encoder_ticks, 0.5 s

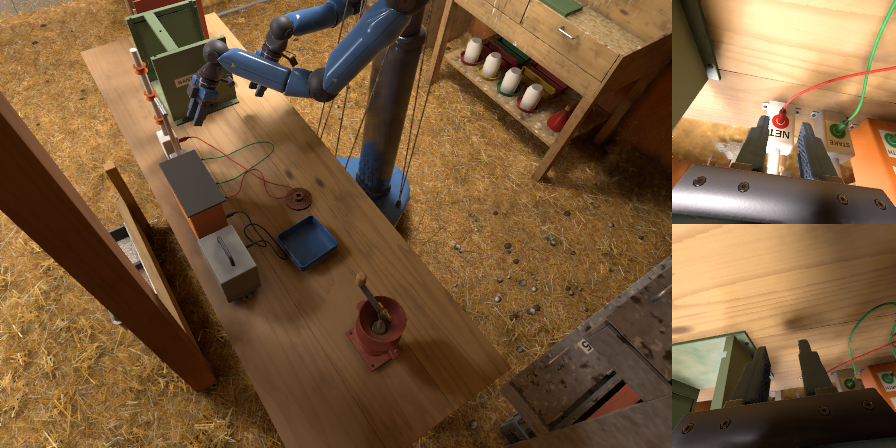R joints -13 -36 138 -6 -72 12, 322 -184 94, 50 1 -87, -1 100 0, 36. L joints -43 26 79 -21 -83 43, 559 -131 116, 50 1 -86, -2 100 0, 36. Torso joints 690. Base. Camera 762 962 1102, -32 -45 -84, -85 53 4
1901,1634,3617,1976,1227,2190,36,1553,2339,2951,1812,1105,2539,36,690,0,0,2048

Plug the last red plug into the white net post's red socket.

1902,1635,3617,1976,1227,2190,36,1484,2276,3131,1787,970,2556,36,690,0,0,2048
